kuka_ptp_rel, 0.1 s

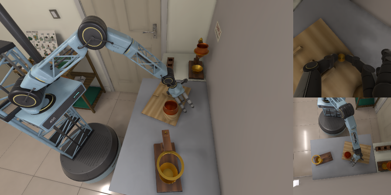R joints -36 57 -6 81 16 17 69, 814 487 34, 35 23 -91, 65 -76 5, 19, tips 0 -24 175, 30 117 163, 0 18 177, -30 119 161. Torso joints 506. Base. Camera 881 -202 846, -30 57 -76, 92 37 -9

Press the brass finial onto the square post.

GRIP(4.1)
SET_index({index_x 0.0, index_y -2.7, index_z 1.5})
SET_ring({ring_x 0.0, ring_y -2.5, ring_z 2.1})
